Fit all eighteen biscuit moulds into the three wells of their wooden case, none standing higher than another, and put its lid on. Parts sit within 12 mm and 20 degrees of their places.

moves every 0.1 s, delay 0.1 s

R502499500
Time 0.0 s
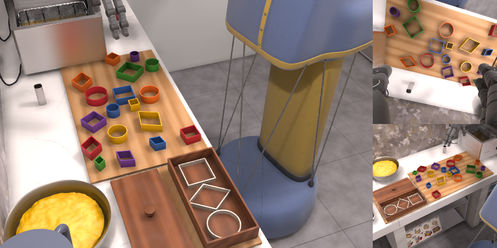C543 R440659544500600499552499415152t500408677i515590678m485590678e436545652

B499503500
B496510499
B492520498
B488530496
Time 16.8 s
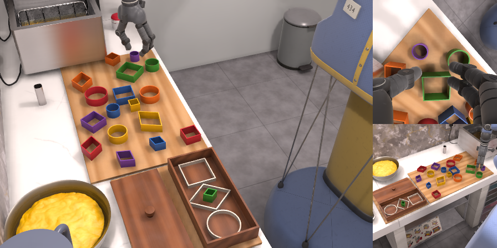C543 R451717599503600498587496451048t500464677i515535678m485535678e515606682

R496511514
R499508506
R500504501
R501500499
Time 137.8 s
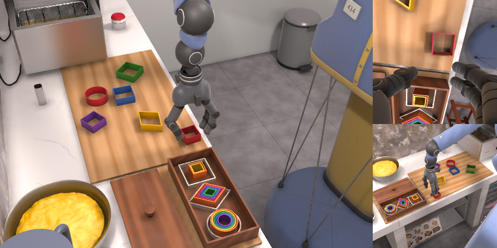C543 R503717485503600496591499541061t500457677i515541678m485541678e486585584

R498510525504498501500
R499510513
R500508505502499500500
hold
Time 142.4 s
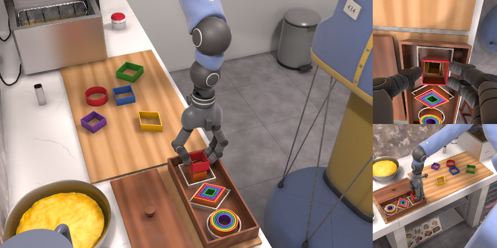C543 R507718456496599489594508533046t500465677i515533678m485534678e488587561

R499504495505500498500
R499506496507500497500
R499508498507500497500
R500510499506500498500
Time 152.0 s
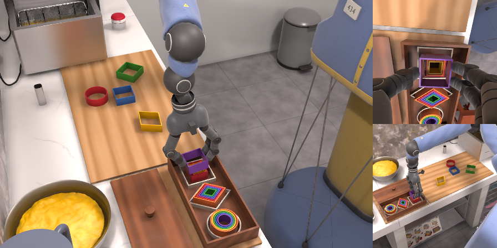C543 R504717455515599497593487535054t500462676i515539678m485539678e485598562

hold
hold
R502500499499500500500
R503501499
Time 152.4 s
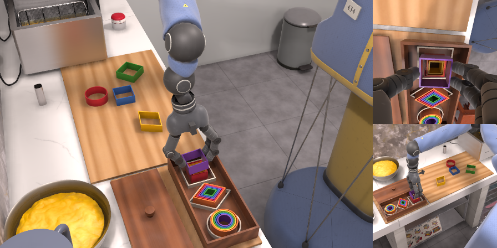C543 R504717455515599496593487535054t500462676i515539678m485539678e484599562

R504503499499500500500
R504504498
R505504498501500502500
R506504498502500505500
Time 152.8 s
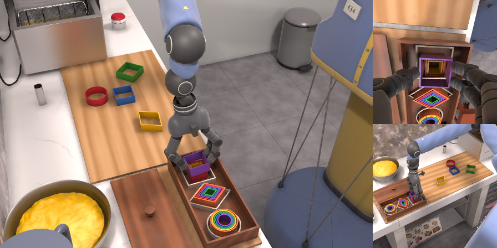C543 R505719455514599496593488535054t500462676i515539678m485539678e484600562

R505506498503500507500
R503508499504501508500
R502510500503500506500
R502510501501500504500
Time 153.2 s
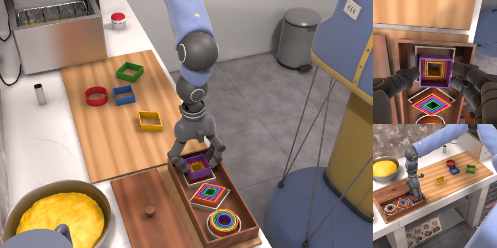C543 R506723454505600500594496534054t500462676i515539678m485539678e486599555

R501509501
R501506500
hold
R502500499
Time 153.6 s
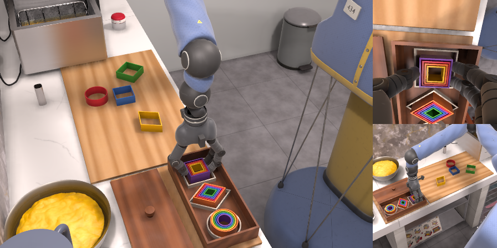C543 R506726455503600500594497534054t500462676i515539678m485539678e486601554

hold
hold
Rt500503500
Rt500501500i500499500m500499500
Rt500499500i500501500m500501500
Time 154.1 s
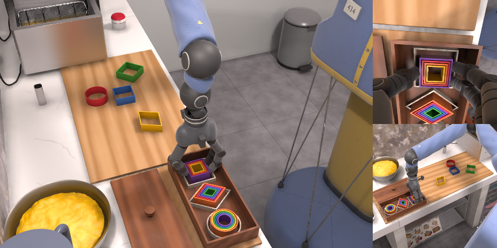C543 R506726454503600500594497534055t500462676i515539678m485539678e486601554

Rt500498500i500503500m500503500
R501499500501500500500t500497500i500503500m500503500
Rt500498500
Rt500498500i500501500m500501500
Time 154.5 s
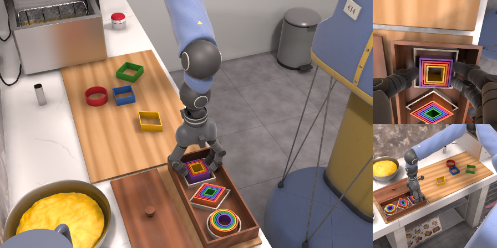C543 R506726454504600501594496534060t500459677i515541678m485541678e486601554

hold
hold
R502493500t500493500i500506500m500506500e501495500
R501487500
R497479505500497500500
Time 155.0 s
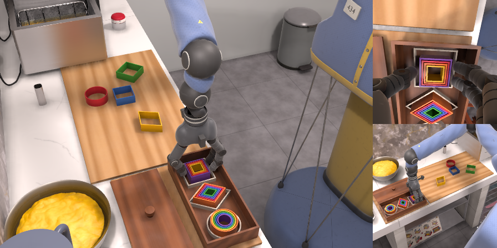C543 R506725455504600501594496534067t500454677i515544678m485544678e486600553

R492475513500494500500
R485480524500489500500
R478489533500484500500
R475496538500481500500e496490535
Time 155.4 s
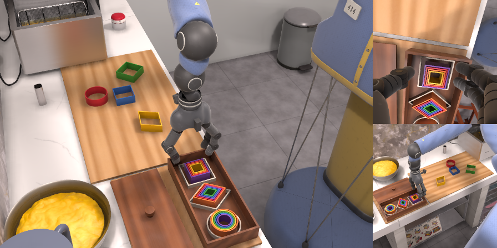C543 R500717464503600501587497548073t500451677i515547678m485547678e485593565

R474498539500481500500e497490535
R475498538500482500500
R476499538500482500500
R475498538500481500500
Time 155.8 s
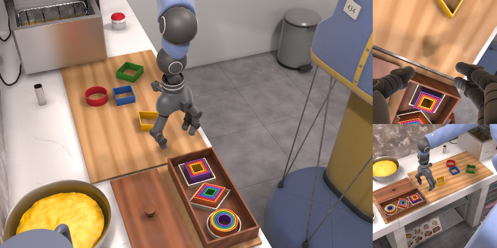C543 R488717481503600501571497571074t500451677i515547678m485547678e484589580

R475499539501481500500
R475499538501481500500e501494531
R475499538501481500500e502493531
R475498538500482500500e503495531
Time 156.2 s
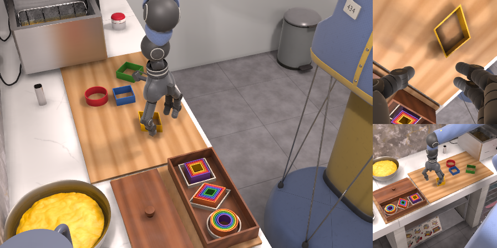C543 R477716497502600502548497588074t500451677i515547678m485547678e485586595

R476498538500482500500
R475498538500482500500
R475498538500481501500
R475499538500481501500e502507531
